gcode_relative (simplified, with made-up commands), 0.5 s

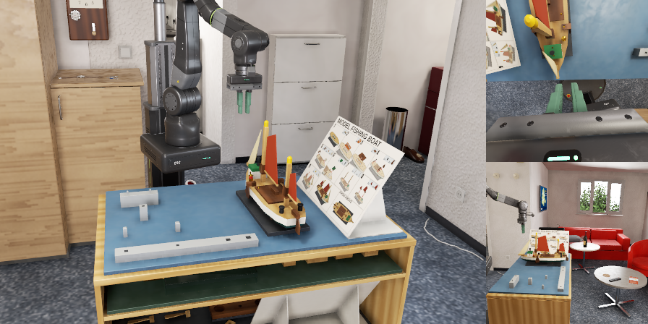R 449 68 322, 1 0 -100, -19 -98 0, 14. Base. Camera 1787 -701 713, -81 47 -35, 49 87 3

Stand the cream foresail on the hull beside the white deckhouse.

G91 G1 X26.5 Y-97.8 Z33.3 A0.2 B-0.1 C0.1 S94.2
